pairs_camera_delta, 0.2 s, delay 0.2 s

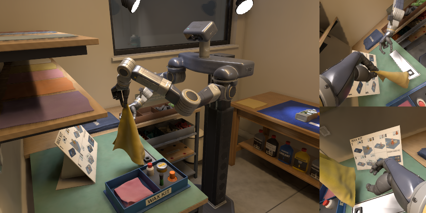R -190 88 1363, 6 84 -54, -100 5 -4, 36, tips 15 21 124, 23 72 125, 6 73 125, -10 40 66, -21 39 60. L -179 -10 1140, 3 94 35, 49 29 -82, 0, tips 13 -39 125, 25 -47 125, 7 -50 125, -10 -43 56, -22 -42 51. Base. Camera 1576, -3 -94 -35

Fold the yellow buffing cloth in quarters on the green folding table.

R: position x=-5 y=+1 z=-13 rotation rx=-1.2 ry=-5.4 rz=-1.8 grip=+1 thumb thumb_x=+0 thumb_y=+0 thumb_z=+0 index index_x=+0 index_y=+0 index_z=+0 middle middle_x=+0 middle_y=+0 middle_z=+0 ring ring_x=+0 ring_y=+0 ring_z=+0 little little_x=+0 little_y=+0 little_z=+0 | L: position x=+1 y=+0 z=+0 rotation rx=+0.4 ry=+11.4 rz=+4.2 thumb thumb_x=+4 thumb_y=-27 thumb_z=-11 index index_x=-5 index_y=+9 index_z=-4 middle middle_x=-2 middle_y=+10 middle_z=-5 ring ring_x=+0 ring_y=+0 ring_z=+0 little little_x=+1 little_y=+1 little_z=+0 | base forward=+0 left=+0 turn_left=+0.0
